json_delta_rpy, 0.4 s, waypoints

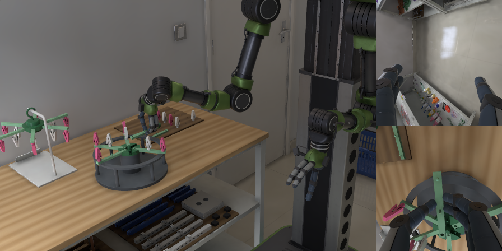R 492 -486 156, -1 -20 -98, 1 98 -20, 10, tips 0 -13 145, 12 14 147, -12 14 146. L 431 221 124, 71 0 -71, -71 0 -71, 126, tips 0 75 145, 12 -74 147, -12 -74 147. Base. Camera 1574 922 955, -62 -67 -41, -71 70 -5

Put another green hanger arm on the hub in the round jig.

{"right": {"position": {"x": 4.1, "y": 5.5, "z": -17.4}, "rotation": {"roll": 0.0, "pitch": -0.2, "yaw": 0.1}, "grip": 0.00, "thumb": {"thumb_x": 0.0, "thumb_y": 5.4, "thumb_z": -2.2}, "index": {"index_x": 0.0, "index_y": -4.3, "index_z": -1.7}, "middle": {"middle_x": 0.0, "middle_y": -5.0, "middle_z": -1.6}}, "left": {"position": {"x": 0.1, "y": -0.3, "z": 0.0}}, "base": {"forward": -0.1, "left": 0.0, "turn_left": 0.0}}
